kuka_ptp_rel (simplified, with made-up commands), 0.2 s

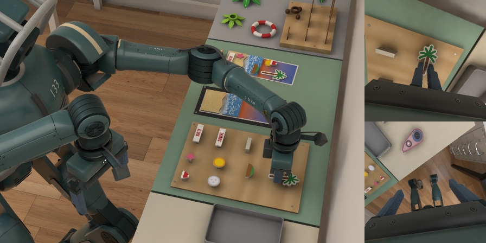R joints 138 24 -105 88 -47 98 -119, 407 -87 259, 0 0 -100, 0 -100 0, 110. L joints 85 35 -71 56 -102 102 -133, 598 308 30, -1 0 -100, 45 -89 0, 11. Torso joints 252. Base. Camera 972 -547 1234, -41 53 -74, 80 60 -2

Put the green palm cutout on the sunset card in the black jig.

L: PTP_REL {A1 0.25, A2 1.35, A3 0.26, A4 1.82, A5 0.41, A6 0.78, A7 0.47}
L: GRIP(8.4)
